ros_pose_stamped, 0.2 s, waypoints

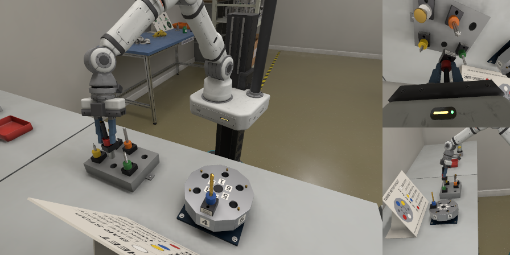R 700 4 152, 28 19 -94, -55 83 0, 24. Camera 943 513 529, -65 -51 -56, -61 79 -1
pose: {position: {x: 0.7002, y: 0.0041, z: 0.1518}, orientation: {x: -0.285, y: 0.943, z: 0.050, w: 0.166}}
gripper: {position: 0.0242}

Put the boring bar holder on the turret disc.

pose: {position: {x: 0.6911, y: 0.0276, z: 0.2005}, orientation: {x: -0.256, y: 0.951, z: 0.045, w: 0.168}}
gripper: {position: 0.0003}
